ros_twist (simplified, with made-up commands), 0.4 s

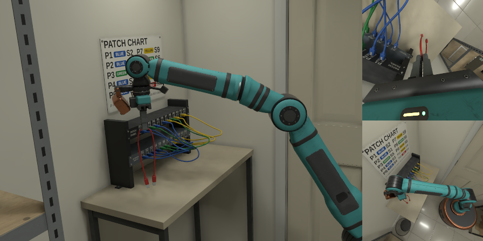R 752 420 273, 0 0 -100, -79 61 0, 5. Camera -175 1374 599, 60 -76 -23, -79 -61 -6

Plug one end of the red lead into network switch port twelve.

twist: {linear: {x: 0.000, y: -0.002, z: 0.000}, angular: {x: 0.00, y: 0.00, z: 0.06}}
gripper: {position: 0.006}
